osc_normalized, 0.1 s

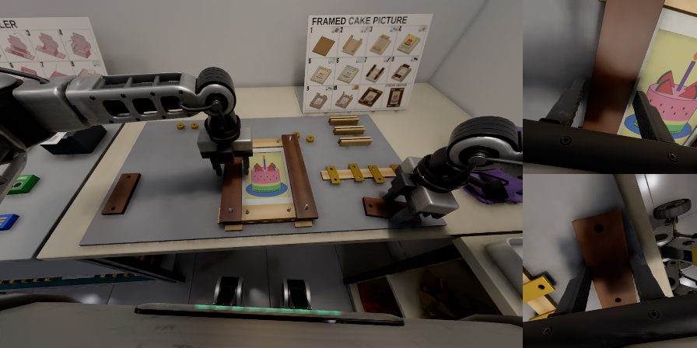R 311 -304 25, 0 0 -100, -99 12 0, 47. L 394 88 48, 0 0 -100, 9 -100 0, 60. Base. Head 2 53. Camera 114 3 407, 60 2 -80, 4 -100 0

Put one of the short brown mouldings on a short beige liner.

[0.002, 0.019, 0.091, 0.000, 0.000, 0.000, 0.32, -0.008, 0.037, 0.058, 0.000, 0.000, 0.000, -0.10, 0.000, 0.000, 0.000, 0.000, 0.000]
